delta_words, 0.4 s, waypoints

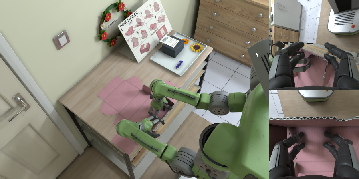R 44 1247 698, -1 100 0, -63 0 -77, 55, tips 19 -36 147, 18 35 147, -18 36 147, -18 -36 147. L 34 1179 560, 62 71 33, -39 65 -66, 56, tips 18 36 147, 18 -36 147, -18 -35 147, -18 39 147. Base. Camera 1265, -6 82 57, 100 8 0

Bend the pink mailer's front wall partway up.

R right 4 down 8 tipright 1 open 3t499500500i500503501m500499500r500496501 L right 10 down 15 near 15 tipaway 0t500499500i500500500m500500500r500488498 B500500500
